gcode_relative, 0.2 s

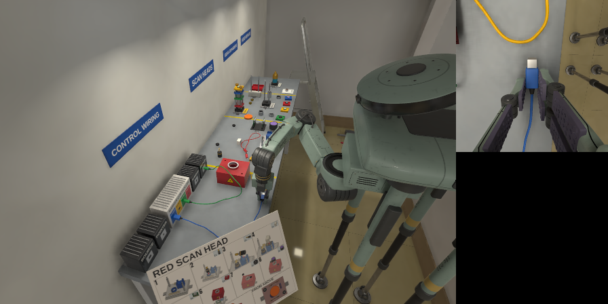R 498 -3 870, 0 -10 -99, -100 -3 0, 16. Base. Camera 376 703 1672, 29 -74 -61, -95 -32 -5

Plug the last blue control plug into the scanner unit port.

G91 G1 X0.0 Y2.0 Z26.2 A0.5 B0.0 C0.0 S0.0
